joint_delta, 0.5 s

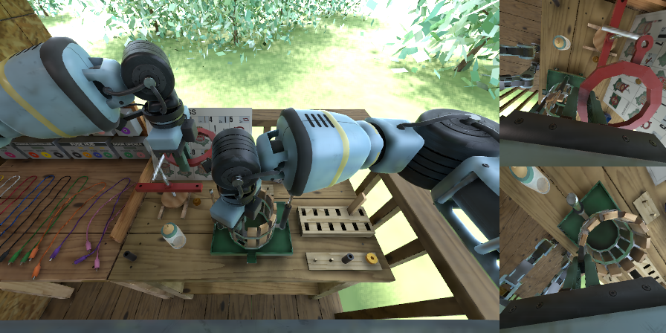R joints 118 11 -92 108 -92 88 37, 391 24 190, -1 1 -100, 87 -50 -2, 9. L joints 124 37 -85 103 -85 96 -23, 502 154 274, 0 -1 -100, 100 0 0, 17. Torso joints 366. Base. Head 0 48. Camera 207 0 590, 67 0 -75, 0 -100 0

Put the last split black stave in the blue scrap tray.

R574498573489596562496491 L502501501502499501501483 T499 B500500500
